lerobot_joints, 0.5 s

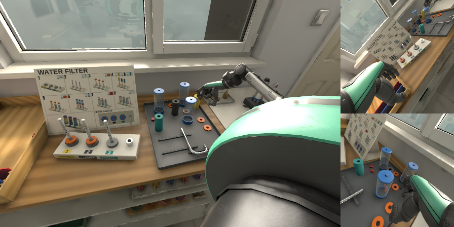R joints -24 64 44 76 96 -70 -26, 372 -620 127, 2 30 -95, 100 -7 0, 29, tips 16 16 107, 16 77 108, 6 43 74, -10 40 66, -22 39 59. L joints -51 124 57 105 118 -47 -16, 496 154 262, -1 -1 -100, -58 81 0, 50, tips 15 -14 124, 21 -79 125, 4 -79 125, -12 -80 122, -27 -82 109. Torso joints 297. Base. Head -45 37. Camera 93 -62 542, 52 -57 -64, -71 -70 5
{"right_j1.pos": -24.2, "right_j2.pos": 63.7, "right_j3.pos": 43.5, "right_j4.pos": 75.7, "right_j5.pos": 96.1, "right_j6.pos": -69.6, "right_j7.pos": -25.7, "right_grip.pos": 30, "right_thumb_x.pos": 16.2, "right_thumb_y.pos": 16.4, "right_thumb_z.pos": 107.1, "right_index_x.pos": 16.0, "right_index_y.pos": 76.9, "right_index_z.pos": 107.5, "right_middle_x.pos": 6.3, "right_middle_y.pos": 43.4, "right_middle_z.pos": 74.2, "right_ring_x.pos": -10.1, "right_ring_y.pos": 40.0, "right_ring_z.pos": 65.9, "right_little_x.pos": -21.6, "right_little_y.pos": 38.9, "right_little_z.pos": 59.4, "left_j1.pos": -51.1, "left_j2.pos": 123.8, "left_j3.pos": 57.5, "left_j4.pos": 105.5, "left_j5.pos": 117.5, "left_j6.pos": -47.0, "left_j7.pos": -16.1, "left_grip.pos": 52, "left_thumb_x.pos": 15.0, "left_thumb_y.pos": -14.4, "left_thumb_z.pos": 124.3, "left_index_x.pos": 21.0, "left_index_y.pos": -79.2, "left_index_z.pos": 125.2, "left_middle_x.pos": 4.0, "left_middle_y.pos": -79.3, "left_middle_z.pos": 125.4, "left_ring_x.pos": -12.4, "left_ring_y.pos": -80.3, "left_ring_z.pos": 121.6, "left_little_x.pos": -27.2, "left_little_y.pos": -81.7, "left_little_z.pos": 109.4, "t1.pos": 296.8, "forward.pos": 0.0, "left.pos": 0.0, "turn_left.pos": 0.0, "pan.pos": -45.4, "tilt.pos": 36.8}

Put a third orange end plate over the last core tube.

{"right_j1.pos": -14.7, "right_j2.pos": 60.5, "right_j3.pos": 28.3, "right_j4.pos": 64.0, "right_j5.pos": 98.1, "right_j6.pos": -62.5, "right_j7.pos": -37.8, "right_grip.pos": 30, "right_thumb_x.pos": 16.3, "right_thumb_y.pos": 16.5, "right_thumb_z.pos": 107.1, "right_index_x.pos": 16.1, "right_index_y.pos": 76.8, "right_index_z.pos": 107.6, "right_middle_x.pos": 6.3, "right_middle_y.pos": 43.4, "right_middle_z.pos": 74.3, "right_ring_x.pos": -10.2, "right_ring_y.pos": 40.6, "right_ring_z.pos": 65.0, "right_little_x.pos": -21.1, "right_little_y.pos": 39.4, "right_little_z.pos": 59.0, "left_j1.pos": -51.0, "left_j2.pos": 123.8, "left_j3.pos": 57.5, "left_j4.pos": 105.5, "left_j5.pos": 117.6, "left_j6.pos": -47.1, "left_j7.pos": -16.1, "left_grip.pos": 52, "left_thumb_x.pos": 15.2, "left_thumb_y.pos": -14.1, "left_thumb_z.pos": 124.3, "left_index_x.pos": 21.0, "left_index_y.pos": -79.1, "left_index_z.pos": 125.2, "left_middle_x.pos": 4.1, "left_middle_y.pos": -79.8, "left_middle_z.pos": 125.1, "left_ring_x.pos": -12.5, "left_ring_y.pos": -80.3, "left_ring_z.pos": 121.6, "left_little_x.pos": -27.5, "left_little_y.pos": -82.2, "left_little_z.pos": 109.2, "t1.pos": 296.1, "forward.pos": -0.1, "left.pos": -0.1, "turn_left.pos": 0.0, "pan.pos": -45.4, "tilt.pos": 36.8}
